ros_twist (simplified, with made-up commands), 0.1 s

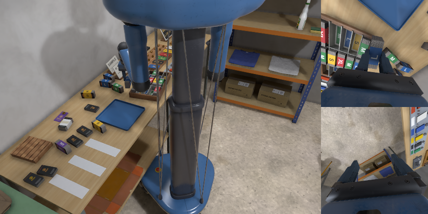R 396 -331 251, 30 -11 -95, 78 60 18, 94. L 357 287 139, 0 1 -100, 21 98 1, 30. Base. Camera -1069 241 1040, 77 -9 -63, -14 -99 -3

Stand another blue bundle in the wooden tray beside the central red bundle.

right_twist: {linear: {x: 0.000, y: 0.000, z: 0.000}, angular: {x: 0.00, y: 0.00, z: 0.00}}
right_gripper: {position: 0.094}
left_twist: {linear: {x: -0.030, y: -0.246, z: 0.014}, angular: {x: 0.01, y: -0.01, z: -0.53}}
left_gripper: {position: 0.020}
cmd_vel: {linear: {x: 0.000, y: 0.000}, angular: {z: 0.00}}
